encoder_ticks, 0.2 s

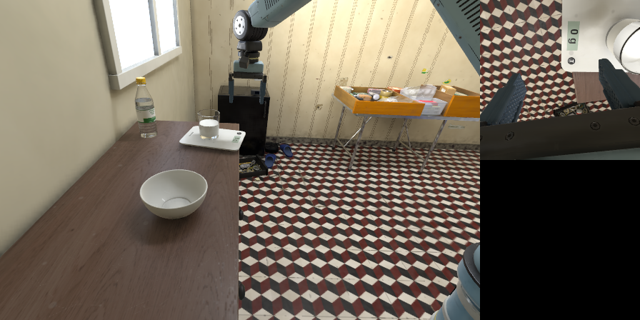R joints -41 39 -3 78 2 63 37, 752 478 167, 0 0 -100, 0 100 0, 94. Camera -92 512 407, 87 -2 -50, 0 -100 4
1585,2496,2015,2938,2072,2761,2474,94

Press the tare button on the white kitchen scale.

done
